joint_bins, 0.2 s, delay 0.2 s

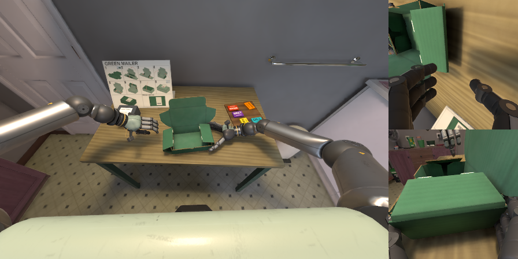R joints 52 46 -83 75 -27 49 123, 538 -93 839, 0 97 -26, 100 0 0, 126, tips 0 -88 137, 23 81 143, 0 76 145, -23 73 147. L joints 72 65 -86 103 -47 11 41, 546 216 896, 21 -59 -78, 0 80 -60, 53, tips 0 36 145, 23 -34 147, 0 -34 147, -23 -34 147. Torso joints 741. Base. Camera 128 -1 1459, 59 -2 -80, -3 -100 0

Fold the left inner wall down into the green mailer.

128 128 128 128 128 128 128 251 128 131 128 128 126 129 128 125 128 128 125 128 128 128 128 127 128 128 128 108 128 128 128 128 128 128 128 128 128 128 128 128 128 128 128 128
